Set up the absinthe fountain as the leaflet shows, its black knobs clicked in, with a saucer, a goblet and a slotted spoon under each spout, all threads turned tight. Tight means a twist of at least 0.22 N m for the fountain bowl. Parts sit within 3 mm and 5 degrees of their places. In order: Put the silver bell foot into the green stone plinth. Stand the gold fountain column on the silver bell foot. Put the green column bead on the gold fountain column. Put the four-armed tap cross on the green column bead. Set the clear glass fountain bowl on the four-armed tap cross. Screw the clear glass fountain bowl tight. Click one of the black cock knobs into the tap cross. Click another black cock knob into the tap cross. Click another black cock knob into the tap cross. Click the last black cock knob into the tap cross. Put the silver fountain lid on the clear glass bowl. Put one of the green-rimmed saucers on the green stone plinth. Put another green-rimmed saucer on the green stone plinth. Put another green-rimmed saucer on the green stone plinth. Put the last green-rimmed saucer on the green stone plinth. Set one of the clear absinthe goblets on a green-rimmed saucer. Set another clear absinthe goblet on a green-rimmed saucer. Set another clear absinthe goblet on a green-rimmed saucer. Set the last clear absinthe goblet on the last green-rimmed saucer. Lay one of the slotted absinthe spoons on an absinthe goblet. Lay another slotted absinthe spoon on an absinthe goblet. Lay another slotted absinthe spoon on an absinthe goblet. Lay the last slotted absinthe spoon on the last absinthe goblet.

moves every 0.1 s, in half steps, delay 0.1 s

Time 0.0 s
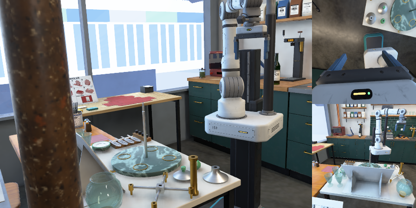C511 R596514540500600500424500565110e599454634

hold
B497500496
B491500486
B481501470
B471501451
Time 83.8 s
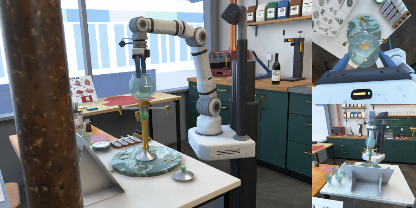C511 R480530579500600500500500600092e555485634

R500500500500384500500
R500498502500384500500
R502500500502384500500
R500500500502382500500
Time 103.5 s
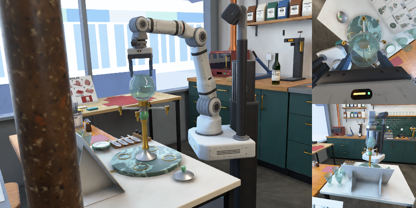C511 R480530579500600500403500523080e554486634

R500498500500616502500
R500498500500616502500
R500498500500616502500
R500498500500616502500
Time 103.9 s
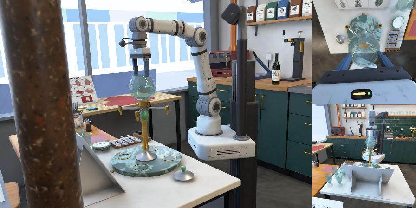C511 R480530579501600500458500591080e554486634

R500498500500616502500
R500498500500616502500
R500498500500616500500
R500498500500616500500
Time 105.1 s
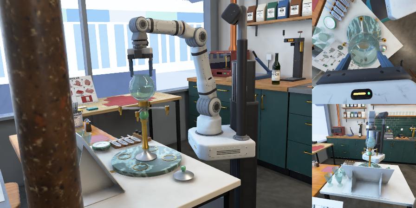C511 R480530579500600500591500459080e555486634

R500498500500530500500
hold
hold
R500498500500498500512
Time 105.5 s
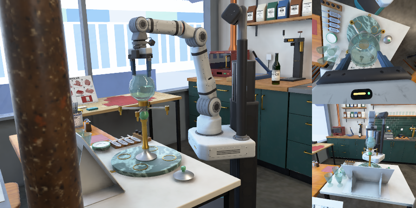C511 R480530579500600500580500440080e554486634

hold
hold
hold
R500500500500494500500
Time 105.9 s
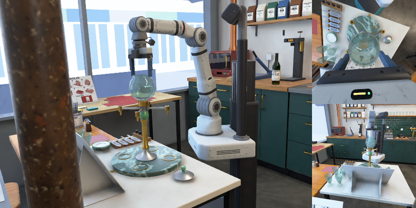C511 R480530579500600500581500441092e554486634

R500500500500456500500
R500500500500414500500
R502500500500388500500
R502500500500384500500
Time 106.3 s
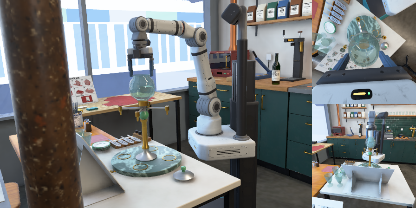C511 R480530579500600500599500485092e555485634

R500498500500384500500
R500498500500384500500
R500500500500382500500
R500500500500382500500
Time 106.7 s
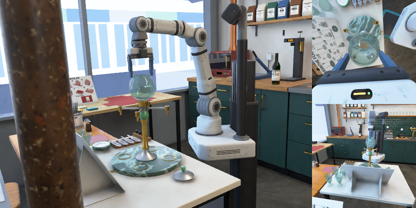C511 R480530579500600500579500561092e555485634

R500500500502384500500
R500500500502384500500
R500500500500384500500
R500498502500384500500
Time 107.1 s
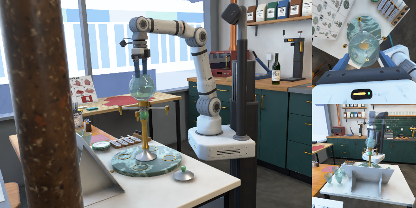C511 R480530579500600500510500599092e555485634

R500498502500384500500
R500500500502382500500
R500500500502382500500
R500500500502384500500
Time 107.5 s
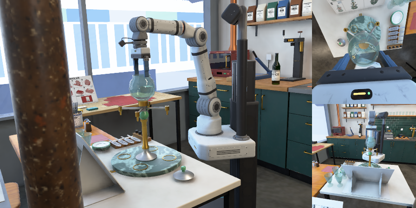C511 R480530579500600500435500576092e555485634

R500500500500384500500
R500500500500384500500
R500500500500384500500
R500498500500384500500
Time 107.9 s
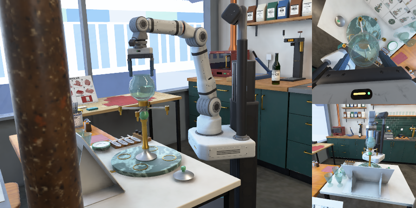C511 R480530579500600500400500506092e555485634

R500498500500384500500
R500500500502382500500
R500500500502382500500
R502500500500384500500
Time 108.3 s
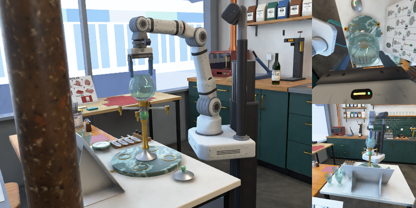C511 R480530579500600500427500431092e555485634

R500500500500384500500
R500500500500384500500
R500500500500384500500
R500500500500390500500
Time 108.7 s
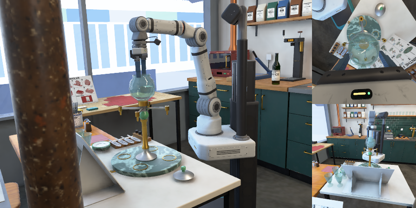C511 R480530579500600500489500401092e555485634

R500498500500428500500
R500500500500470500500
R500500500
R502500500500500500484
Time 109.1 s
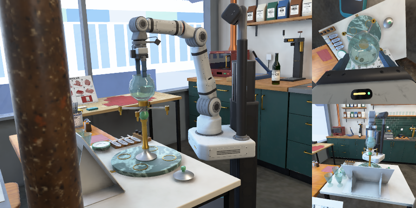C511 R480530579500600500531500405092e555485634

hold
R500500500
hold
R500500500500508500500
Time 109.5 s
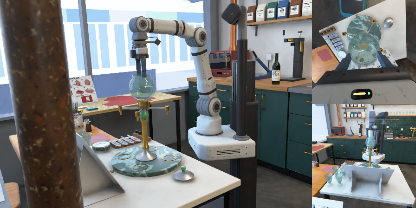C511 R480530579500600500530500405080e555485634

R500500500500546500500
R500500500500588500495
R500500500500612500500
R500498500500616500500
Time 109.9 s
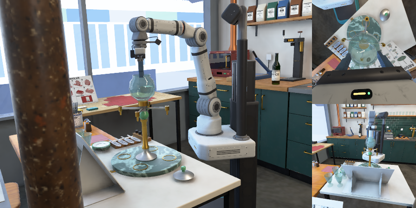C511 R480530579500600500481500402080e555485634

R500498500500616500500
R500498500500618502500
R500498500500618502500
R500498500500618502500
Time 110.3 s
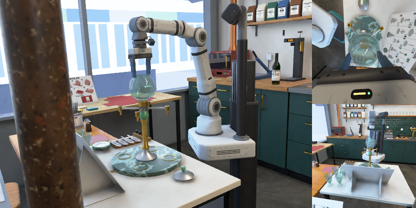C511 R480530579500600500416500446080e555485634

R500498500498616500500
R500498500498616502500
R500498500498618502500
R500498500500618502500
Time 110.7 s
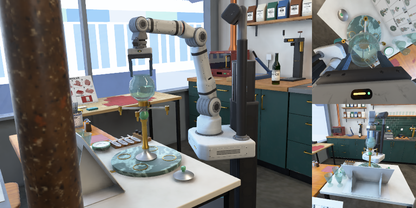C511 R480530579500600500403500525080e554486634

R500498500500618502500
R500498500500616502500
R500498500500616502500
R500498500500616502500
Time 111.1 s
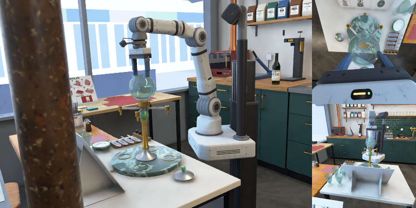C511 R480530579501600500451500587080e554486634

R502498500500618502500
R502498500500618502500
R502498500500618502500
R502498500500610500500
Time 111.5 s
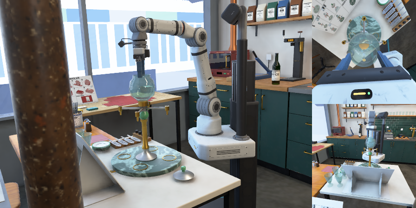C511 R480530579500600500531500595080e555485634

R502498500500572500500
hold
R502498500500504500500
hold
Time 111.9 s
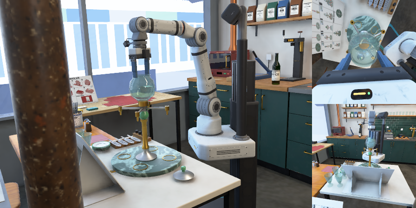C511 R480530579500600500559500581080e555485634

hold
R502498500500510500500
R502498500500518500500
R502498500500522500500
R502498500500522500500
R502498500500522500500
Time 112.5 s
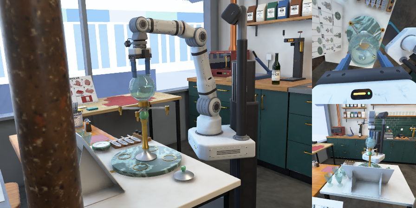C511 R480530579500600500568500574080e555485634

R502498500500522500500
R502498500500522500500
R502498500500522500500
R502498500500518500500
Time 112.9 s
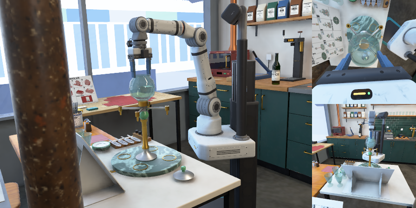C511 R480530579500600500578500563080e555485634

R502498500500514500500
R502498500500510500500
R502498500500506500500
R502498500500506500500
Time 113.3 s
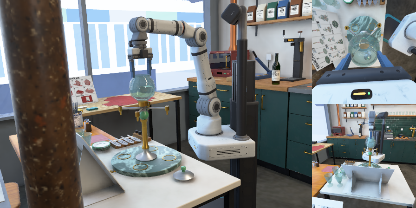C511 R480530579500600500583500556080e555485634

R500498500500508500500
R500498500500514500500
R500498500500518500500
R500498500500520500500
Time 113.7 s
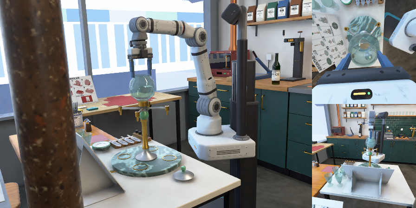C511 R480530579500600500587500550080e555485634

R500498500500522500500
R500498500500522500500
R500498500500522500500
R500498500500522500500
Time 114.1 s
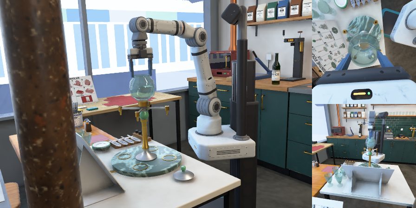C511 R480530579500600500593500537080e555485634

R500498500500522500500
R500498500500522500500
R500498500500522500500
R500498500500518500500
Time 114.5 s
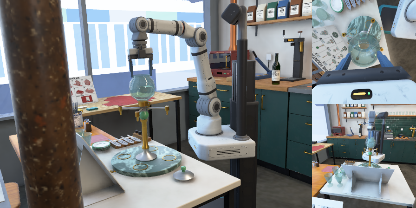C511 R480530579500600500597500523080e555485634

R500498500500512500500
R500498500500510500500
R500498500500510500500
R500498500500510500500
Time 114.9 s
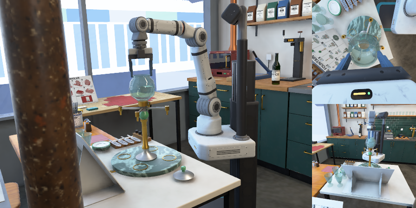C511 R480530579500600500599500515080e555485634

R500498500500510500500
R500498500500510500500
R500498500500508500500
R500498500500510500500
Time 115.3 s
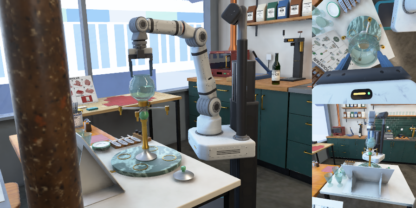C511 R480530579500600500599500511080e555485634

R500500500500498500500
hold
hold
hold
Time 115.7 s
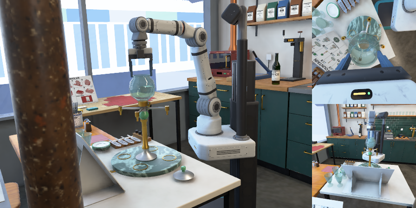C511 R480530579500600500599500510080e555485634

hold
R500500500500502500500
R500500500500504500500
hold
hold
R500500500500504500500
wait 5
R500502500
hold
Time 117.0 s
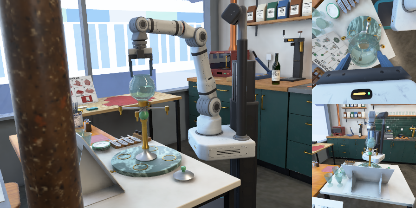C511 R480530579500600500600500509080e555485634

hold
R500502500500506500500
R500502500500508500500
hold
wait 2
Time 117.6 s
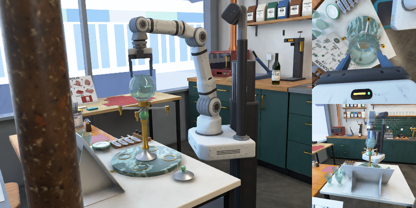C511 R480530579500600500600500506080e555486634

R500502500500504500520
hold
R500500500500502500500
hold
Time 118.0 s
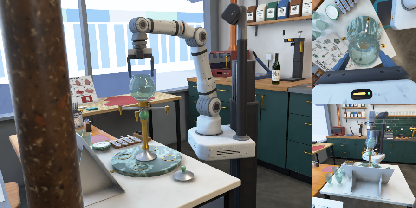C511 R480530579500600500600500505100e555486634

hold
R500500500
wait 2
R500476500
R500450504500498500500
R498436518500488502500
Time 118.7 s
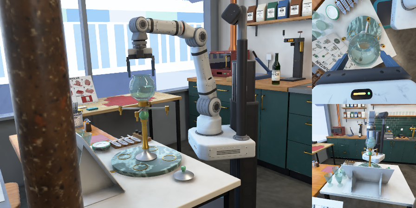C511 R480527579500600500600500505100e554486634

R497442540502474502460
R491462576504458502460
R485486604506448500460
R484514620508442502460
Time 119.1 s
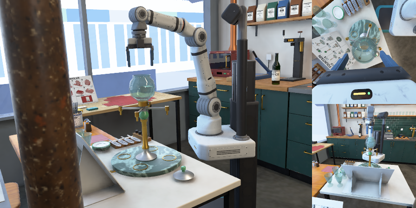C511 R479518590499600502597501526088e556485638

R484536618510440504460
R486552614510440506463
R484560612510440506500
R484566608508440506500
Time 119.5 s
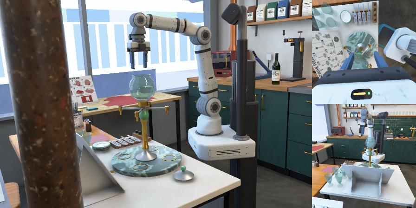C511 R476523610496600505581500558057e563483643

R483572604506440506500
R485576598504440504500
R485580596504440504500
R485584592502438502500
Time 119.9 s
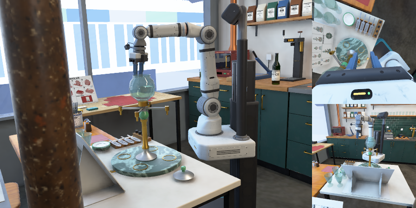C511 R473537631490599506551500586038e570483647

R485588588502438502500
R485594582502440502500
R485596578502440502500
R487600576500440502500
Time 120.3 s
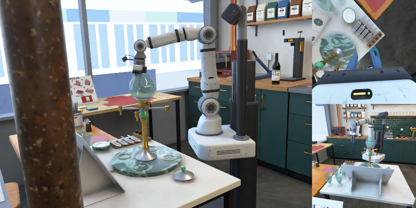C511 R470557651486599501506500600038e569483648

R487604572500440502500
R487608566500440504500
R487608560500440504500
R487610556498442506500
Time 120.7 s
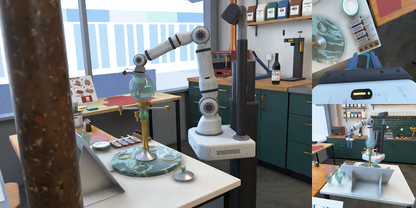C511 R467578665486599494465501594038e558484651

R487610552498444506500
R489610546496446506500
R489610542496446506500
R489610538494448508500
